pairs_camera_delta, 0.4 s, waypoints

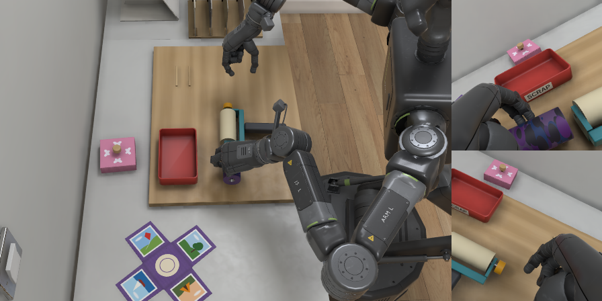R 44 -216 1392, 17 75 64, -99 11 13, 26, tips 14 18 124, 15 75 125, 6 43 74, -10 40 66, -21 39 60. L 17 29 1318, -12 34 93, 99 6 11, 38, tips 15 -21 124, 24 -73 125, 7 -74 125, -10 -40 62, -21 -40 56. Camera 1160, 4 -57 -82

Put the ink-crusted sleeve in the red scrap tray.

R: position x=+0 y=+0 z=+1 thumb thumb_x=+0 thumb_y=-1 thumb_z=+0 index index_x=+0 index_y=+0 index_z=+0 middle middle_x=+0 middle_y=+0 middle_z=+0 ring ring_x=+0 ring_y=-1 ring_z=-1 little little_x=+1 little_y=+0 little_z=-1 | L: position x=-78 y=-33 z=-30 rotation rx=-0.3 ry=+0.1 rz=-0.1 grip=-15 thumb thumb_x=+2 thumb_y=-25 thumb_z=-7 index index_x=-1 index_y=+14 index_z=-3 middle middle_x=+0 middle_y=+14 middle_z=-4 ring ring_x=+0 ring_y=-1 ring_z=-4 little little_x=+0 little_y=-1 little_z=-2
